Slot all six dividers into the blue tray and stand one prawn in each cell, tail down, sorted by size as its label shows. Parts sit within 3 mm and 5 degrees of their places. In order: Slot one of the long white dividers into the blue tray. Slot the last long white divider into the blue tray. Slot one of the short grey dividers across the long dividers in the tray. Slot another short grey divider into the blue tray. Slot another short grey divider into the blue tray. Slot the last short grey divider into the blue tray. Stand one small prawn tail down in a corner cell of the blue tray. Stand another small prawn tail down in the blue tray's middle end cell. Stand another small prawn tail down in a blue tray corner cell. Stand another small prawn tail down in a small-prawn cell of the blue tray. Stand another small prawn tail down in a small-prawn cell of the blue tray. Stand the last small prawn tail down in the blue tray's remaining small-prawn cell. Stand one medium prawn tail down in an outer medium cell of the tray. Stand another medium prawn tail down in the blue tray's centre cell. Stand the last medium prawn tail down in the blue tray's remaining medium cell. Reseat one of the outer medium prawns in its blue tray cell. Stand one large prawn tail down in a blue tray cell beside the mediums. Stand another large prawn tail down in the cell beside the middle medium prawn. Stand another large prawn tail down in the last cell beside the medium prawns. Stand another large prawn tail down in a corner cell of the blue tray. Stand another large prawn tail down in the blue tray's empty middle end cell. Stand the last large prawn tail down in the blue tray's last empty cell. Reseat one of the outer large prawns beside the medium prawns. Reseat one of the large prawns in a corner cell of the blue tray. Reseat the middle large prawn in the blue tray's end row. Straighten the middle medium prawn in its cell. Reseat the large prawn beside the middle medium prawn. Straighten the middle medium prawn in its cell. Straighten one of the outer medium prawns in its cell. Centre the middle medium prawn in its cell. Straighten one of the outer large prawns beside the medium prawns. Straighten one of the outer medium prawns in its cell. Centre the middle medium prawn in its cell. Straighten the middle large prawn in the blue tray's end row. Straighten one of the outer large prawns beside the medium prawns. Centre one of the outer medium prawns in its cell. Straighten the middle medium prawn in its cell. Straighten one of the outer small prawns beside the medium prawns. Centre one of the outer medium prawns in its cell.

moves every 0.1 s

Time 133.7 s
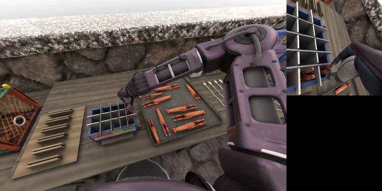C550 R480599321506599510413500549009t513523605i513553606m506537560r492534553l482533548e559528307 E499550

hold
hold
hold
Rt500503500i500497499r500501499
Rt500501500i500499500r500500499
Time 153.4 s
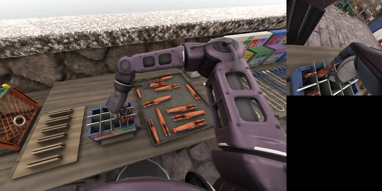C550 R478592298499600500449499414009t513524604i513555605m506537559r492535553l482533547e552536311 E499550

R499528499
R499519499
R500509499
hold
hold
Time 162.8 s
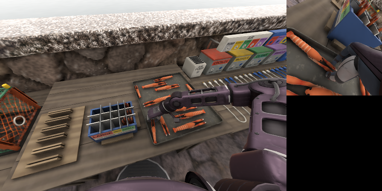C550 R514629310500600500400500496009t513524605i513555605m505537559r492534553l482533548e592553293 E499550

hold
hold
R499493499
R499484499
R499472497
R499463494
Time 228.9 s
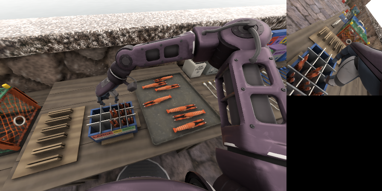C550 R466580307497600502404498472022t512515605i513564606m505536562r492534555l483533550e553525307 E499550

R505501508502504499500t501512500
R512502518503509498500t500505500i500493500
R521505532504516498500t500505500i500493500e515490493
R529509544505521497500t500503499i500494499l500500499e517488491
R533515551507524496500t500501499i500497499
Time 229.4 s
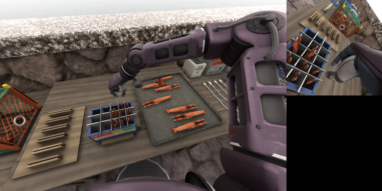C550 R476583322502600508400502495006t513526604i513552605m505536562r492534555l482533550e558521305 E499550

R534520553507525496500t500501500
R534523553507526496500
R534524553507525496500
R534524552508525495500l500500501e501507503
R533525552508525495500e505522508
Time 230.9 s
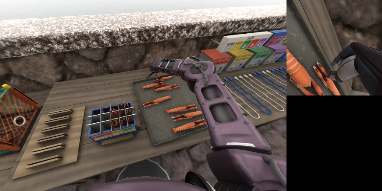C550 R525617396538591514462501592006t513526605i513552605m505536563r492534555l482533550e549553312 E499550

R506506512503506499500
hold
hold
R499499498500500499500
hold
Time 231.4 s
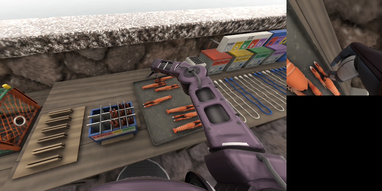C550 R526619398540591515465500594006t513526605i513552605m505536563r492534555l482533550e545556313 E499550

hold
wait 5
R499501498t500491500i500509500
R499504497i500510500
R499506497
R499507497500501500500
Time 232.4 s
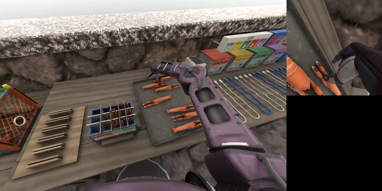C550 R526620398540591515465500594018t513518605i513561605m505536563r492534555l482533550e545557313 E499550

R499508497
R500510497t500499500
R500513498
R499515498
R499515498
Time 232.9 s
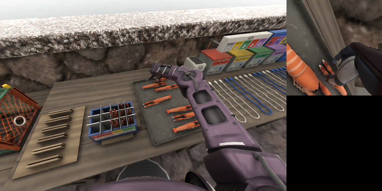C550 R526626397540591514466500594020t513517605i513562605m505536563r492534555l482533550e544561312 E499550

R499513498
R499507499
R499504499
hold
Rt500506500i500497501
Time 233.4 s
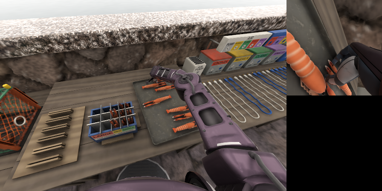C550 R526630397540591514466500594018t513517605i513559605m505536562r492534555l482533550e543564312 E499550

hold
Rt500505500i500496500
Rt500501500i500498500
Rt500505499i500494499m500500499r500500499l500500499
Rm500500497r500500498l500500498
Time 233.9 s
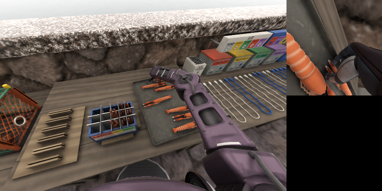C550 R526630397540591514466500594013t512521605i513557606m505536562r492534555l482533550e543564312 E499550

Rt501506499i501493499r500500497
Rm500500497l500500498
hold
Rt500506499m500500498r499501498l500501498
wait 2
R499492499
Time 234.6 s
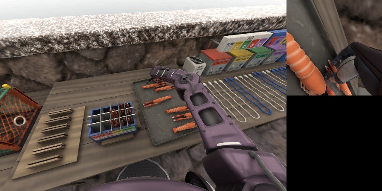C550 R526630397540591514466500594013t513521605i513557606m505536557r491534551l482534546e543564312 E499550

R500482499
R500469499
R501461499
R501452500
R502447500
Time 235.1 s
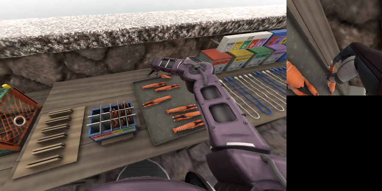C550 R527612397540591514466500594013t513521605i513557606m505536557r491534551l482534546e548554313 E499550

R503443500
R503441500
R500439495500498500500e509466495
R492440487499494501500e512463492
R480450472499487502500e522464488
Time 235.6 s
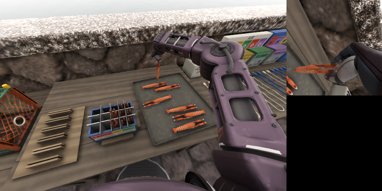C550 R526583394538591516461500592013t513521605i513557606m505536557r491534551l482534546e554537310 E499550

R469461459498480502500e527469486
R463469451498476502500e527475485
R461471449497475502500e522480486
R460472448497474502500e518483487
R461473449497475502500e512485489
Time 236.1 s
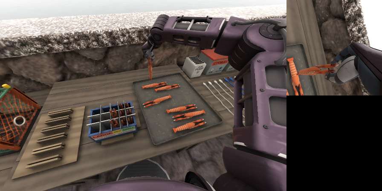C550 R508568371526593527427501569013t512521605i513557606m505536557r491534551l482534546e566524303 E499550

R461473449497475503500e508487491
R460474449496475503500e504490494
R459477449496474502500e499492497
R458481448497473502500e496495499
R458488447497473502500e492498502
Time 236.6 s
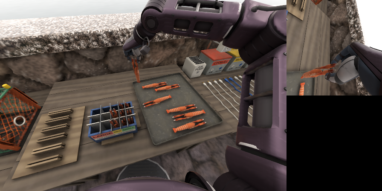C550 R488556347511595530405501531013t512521605i513557606m505536557r491534551l482534546e567518300 E499550

R457493446496472501500e488501505
R456498445496472501500e482503508
R457500447496473501500e478504509
R460501451496475500500e476505509
R466501458497479500500e476505509
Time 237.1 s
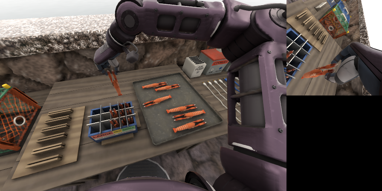C550 R468555322497596527401501487013t512521605i513557606m505536557r491534551l482534546e558519303 E499550

R475501470498484501500e481504506
R484500480498490501500e488503504
R492500490499495500500
hold
hold
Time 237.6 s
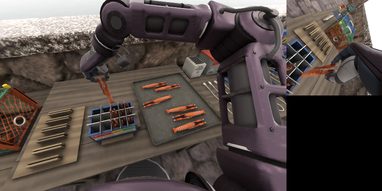C550 R463556314494597525403500474013t512521605i513557606m505536557r491534551l482534546e553520305 E499550

hold
hold
hold
R499500500
hold
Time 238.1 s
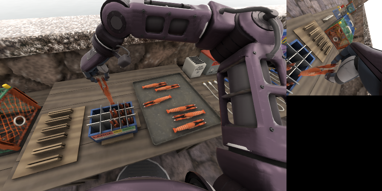C550 R463556315494597525403500475013t512521605i513557606m505536557r491534551l482534546e553520305 E499550

hold
hold
R500505499500500501500
R501511499501500502500
R502519500502500503500
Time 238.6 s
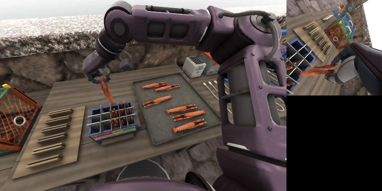C550 R463559315492596525403499475013t512521605i513557606m505536557r491534551l482534546e554521306 E499550

R501524500503500503500
R500522500
R500516499
R499508499
hold
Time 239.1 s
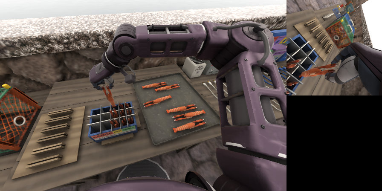C550 R464567315490596527403497475013t512521605i513557606m505536557r491534551l482534546e556526307 E499550

hold
hold
R499506499
R499513499499500500500
R499524499497500499500e499511504
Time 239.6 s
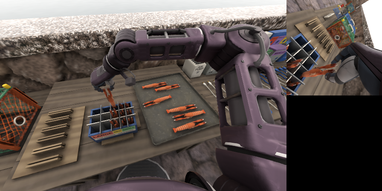C550 R463570315490596526403497475013t512521605i513557606m505536557r491534551l482534546e556527308 E499550

R499532500496500499500e498514505
R499539500496500499500e497519506
R499540499496500499500e497521506
R499537499496500498500
R499533499496500499500
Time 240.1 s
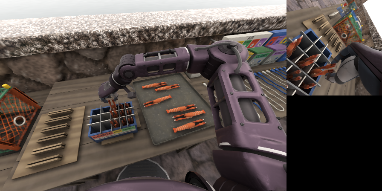C550 R463589315492598519403498475013t512521605i513557606m505536557r491534551l482534546e554536310 E499550

R499523500
R499514499
R499506499
R499502498500500499500
hold
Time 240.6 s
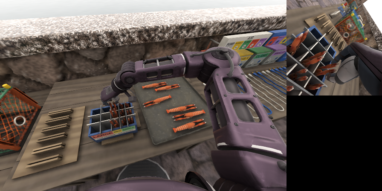C550 R463594315492598518403497475013t512521605i513557606m505536557r491534551l482534546e554541311 E499550

hold
R499499500
R499498500
R499498500
R499499500
R499501500
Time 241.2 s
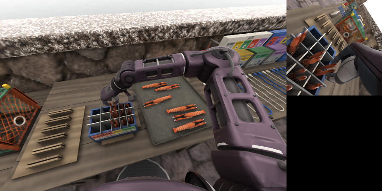C550 R463593315493598518403497475013t512521605i513557606m505536557r491534551l482534546e554540311 E499550

R499503499
R499503499t502505499i500494498
hold
hold
hold
R500501498
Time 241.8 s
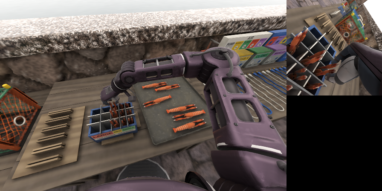C550 R463594316493598518403497475013t513520605i512556605m505536557r491534551l482534546e554541311 E499550

R500501497t501505499i501497499
Rt500502500i500499500
Rt500499500i500501500
Rt500496500i500503500
Rt500494500i500505500
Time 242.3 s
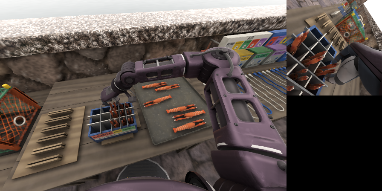C550 R463594315493598518403497475017t513518605i513559605m505536557r491534551l482534546e554541311 E499550

Ri500506500m500500502r500500502l500500501
Ri500504500m500500504r500499502l500499502
Rt500499500r500499503l501499502
R499498499m500500503r500500502l501499502
R499492499r500500502
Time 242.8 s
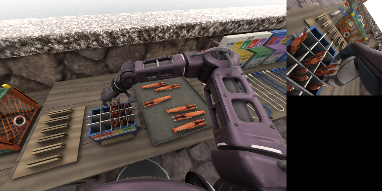C550 R463594315493598518403497475023t512514605i513564605m505536562r491534554l482533549e554541311 E499550

R499484499t500501500l500500501
R499475500
R499469503e500484497
R498472505e499485497
R497479506
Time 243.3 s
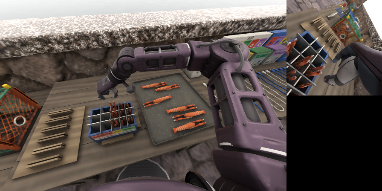C550 R463582317493598518403497475022t512515605i513564605m505536562r491534555l482533550e554535310 E499550

R498489503
hold
R499499499
hold
hold
R501501493
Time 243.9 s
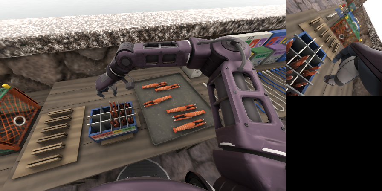C550 R463580317493598518403497475022t512515605i513564605m505536562r491534555l482533550e554534310 E499550

R503502485499500499500
R507504471498501499500
R509506460498501498500
R511509453497501498500e506487495
R510511454497500498500e503488496
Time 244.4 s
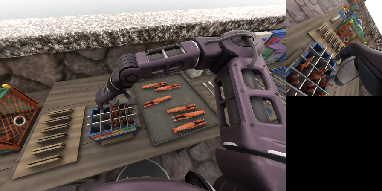C550 R467583300495599515403499476022t512515605i513564605m505536562r491534555l482533550e556530308 E499550

R507510465497500498500e500493498
R504508477e499496499
R502504489
hold
hold
hold
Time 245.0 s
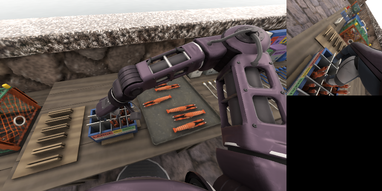C550 R469585292497599513403500476022t512515605i513564605m505536562r491534555l482533550e556528308 E499550

R498505500498500499500
R498510500496500499500
R498515500
R499517500
R499517499
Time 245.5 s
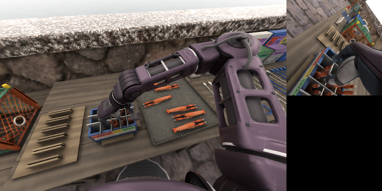C550 R469590293497600509403500476022t512515605i513564605m505536562r491534555l482533550e556532309 E499550

R500514499
R499508499
hold
hold
Rt500506500i500495500
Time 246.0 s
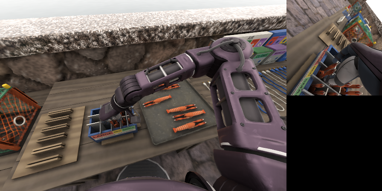C550 R469594293497600509403500476022t512515605i513564605m505536562r491534555l482533550e555534310 E499550

hold
Rt500506500i500495500
Rt500506500i500495500
Rt500505500i500495500
Rt500503499i500497499
Rt501505498i501495498m500500498r500500499l500500499
Rm500500497r500500498l501500498
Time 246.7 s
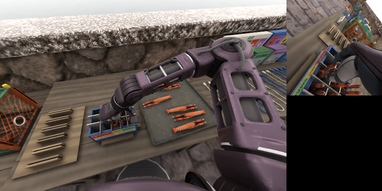C550 R469594293497600509403500476013t513522605i513558605m505536562r491534555l482533550e555534310 E499550

Rt501507498i501493499r500500497
Rt500507499m500500498l501500498
hold
Rm500501498r500501499l500501499
R499498501499500499500
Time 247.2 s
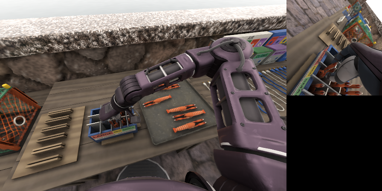C550 R469594293497600509403500476012t513522605i513558605m505536558r492534552l482533547e555534310 E499550

R499496505496501498500
R498491508494501498500
R498485509493500499500
R498475507495500499500e503493498
R498465503e502485496
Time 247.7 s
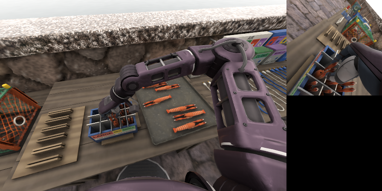C550 R469588296500600500403500477012t513522605i513558605m505537557r492534551l482534547e556534309 E499550

R498457500e502477493
R499455499e502479493
R499460499e502483494
R499469499e501487495
R499482499e500493497
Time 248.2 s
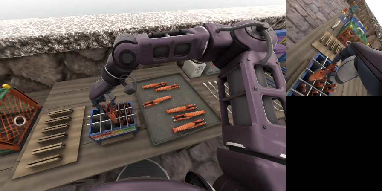C550 R468569296500600500403500477012t513522605i513558605m505537557r492534551l482534547e557525306 E499550

Re500498499
R499498500
hold
hold
R499506499499500500500
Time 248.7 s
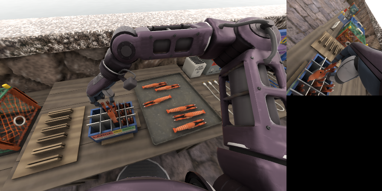C550 R468567296500600500403500477012t513522605i513558605m505537557r492534551l482534547e557524306 E499550

R499514499
R499525500498500500500e500511504
R499533501498500500500e500517506
R500539501497500500500e500522507
R500540501497500500500e499521506
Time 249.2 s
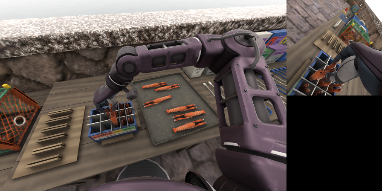C550 R468580297500600497403499477012t513522605i513558605m505537557r492534551l482534547e557531309 E499550

R499538501498500500500
R499533500498500500500
R499524499
R499515499
R499507499
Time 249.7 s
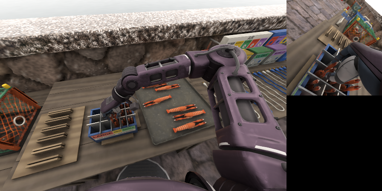C550 R468594297500600493403498477012t512522605i513558605m505537557r492534551l482534547e556539310 E499550

hold
hold
hold
R500501498t501505499i500495499r500500499l500500499
Rt500502500i500498500r500500499l500500499
Rt500499500i500501500r500500501l500500501
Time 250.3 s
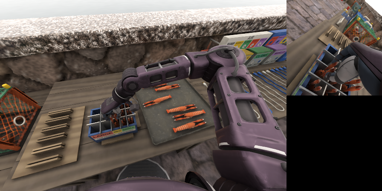C550 R469594297500600494403498477013t512522605i513558605m505537557r492534551l482534546e556539311 E499550

R499500499t500497500i500503500r500500501l500500501
Rt500495500i500505500
Rt500493500i500506500m500500502r500500502l500500501
Rt500495500i500503500m500499504
Rl500500501
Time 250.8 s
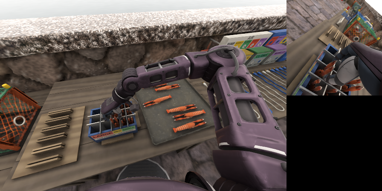C550 R469594296500600494403498477023t512515605i513565606m505537559r492534553l482534548e556539311 E499550

R499499499i500499500m500500503r500500502l500500501
R499493499
R499485500l501500501
R499474501
R499469503
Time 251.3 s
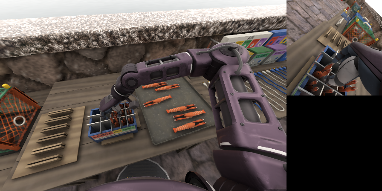C550 R469589297500600494403498477023t512514605i513564606m505537562r492534555l482534549e556537310 E499550

R498471505l500499501
R497479506t500501500e500490498
R497489504
hold
R499499499
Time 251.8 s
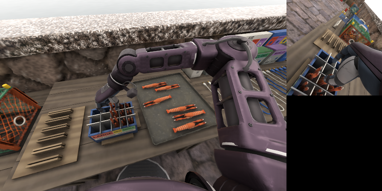C550 R468580299500600494403498477022t512515605i513564606m505537562r492534555l482533550e556533309 E499550

hold
hold
hold
hold
hold
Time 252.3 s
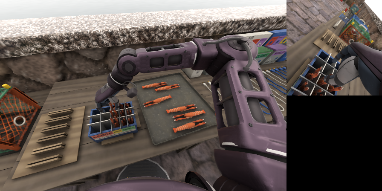C550 R468580299500600494403498477022t512515605i513564606m505537562r492534555l482533550e556533309 E499550

R500505496501499500500
R501511493503498500500
R501517491504498500500
R501520490505498500500
R500522492
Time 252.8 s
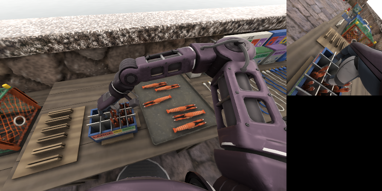C550 R469587296500600499403500474022t512515605i513564606m505537562r492534555l482533550e556534309 E499550

R499521496502499500500
R499518499e498506502
R500514500e498504501
hold
R499503499
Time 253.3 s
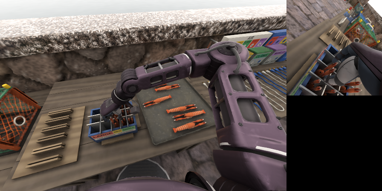C550 R469594296500600500404500474022t512515605i513564606m505537562r492534555l482533550e555537310 E499550

hold
Rt500506500i500494500
hold
Rt500506500i500494500
Rt500506500i500494500
Rt500501499i500497499
Rt501505498i501494498m500500499l500500499
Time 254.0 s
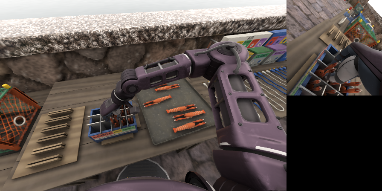C550 R469594296500600500404500474014t512521605i513558606m505537562r492534555l482533550e555537310 E499550

Rt501506498m500500497r500500498l500500498
Rl501500498
Rm500500497r500500498l501501498
Rr500500498
hold
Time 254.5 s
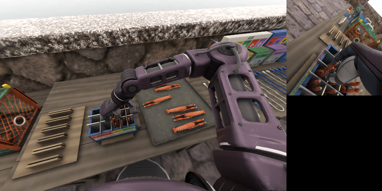C550 R469594296500600500404500474013t513521604i513557605m505537558r492534553l482533547e555537310 E499550

R499498499
R499493500
R499486501
R499473501m500500499r500501499l500500499
R498460500
